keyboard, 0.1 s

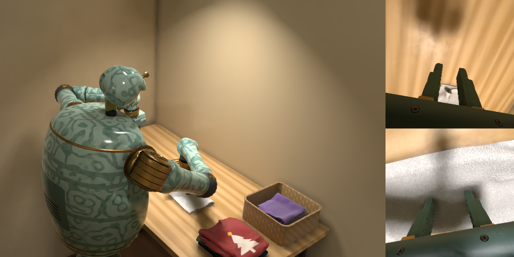R 24 1015 1541, -1 100 0, -57 0 82, 46. L -220 859 1719, 10 99 9, 77 -14 63, 24. Base. Camera 1041, 2 42 91, 100 -6 0

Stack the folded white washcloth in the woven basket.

R> a1 f1 w1
